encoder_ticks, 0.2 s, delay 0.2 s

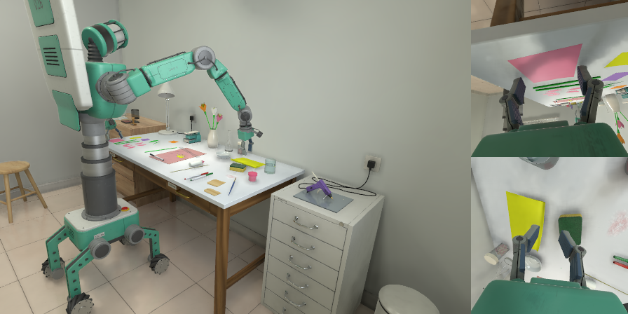R joints 120 20 -12 81 24 -26 -134, 595 -501 751, 26 6 -96, -97 2 -26, 37. L joints 92 88 49 98 129 50 77, 334 501 661, 5 -57 -82, 100 8 0, 87. Torso joints 220. Base. Camera -537 -1418 1170, 72 63 -30, 67 -74 5
3408,2277,1907,2967,2327,1750,525,37,3094,3045,2608,3165,3519,2615,2926,87,220,0,0,2048

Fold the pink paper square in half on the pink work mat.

3421,2242,1868,2954,2311,1664,568,37,3079,3027,2598,3148,3543,2597,2902,87,220,0,0,2048
